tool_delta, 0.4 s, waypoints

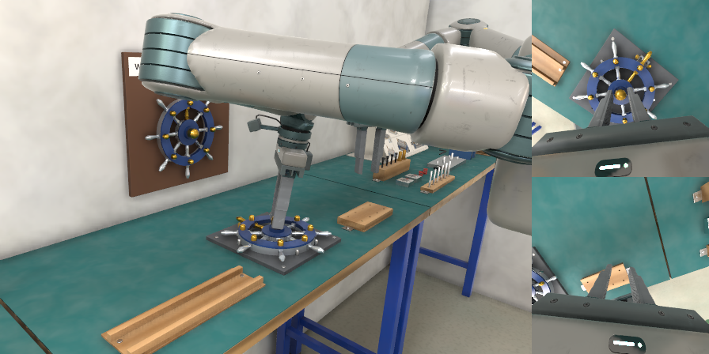R 287 295 1089, 0 100 0, 95 0 33, 40. L 40 351 844, -13 99 -1, -8 0 100, 34. Base. Camera 1186, 1 29 96, 100 -4 0

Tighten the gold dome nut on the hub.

R500500500500500500500 L500501500500485486500 B500500500
